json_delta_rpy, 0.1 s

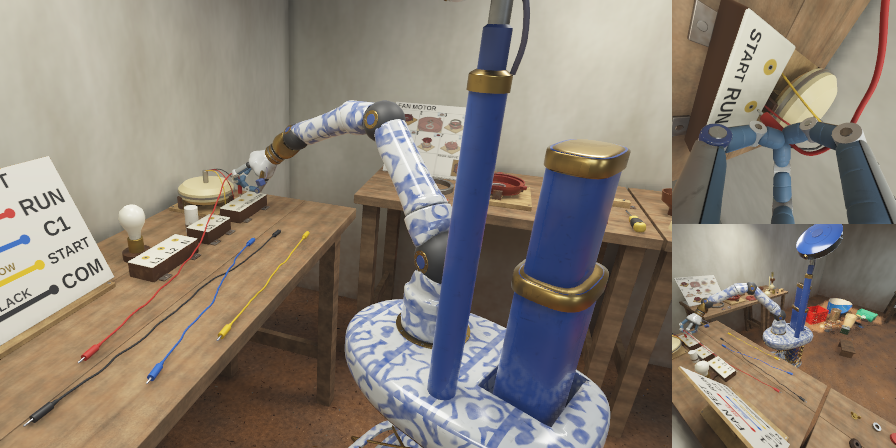R 782 0 97, 69 32 -65, 59 27 76, 1, tips 0 -8 130, 9 2 133, -8 2 133. Base. Camera -370 763 542, 64 -66 -39, -71 -70 3

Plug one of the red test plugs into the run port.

{"arm": {"position": {"x": -1.2, "y": -1.3, "z": -2.5}, "rotation": {"roll": 0.1, "pitch": -0.2, "yaw": 0.0}, "grip": 0.00}}
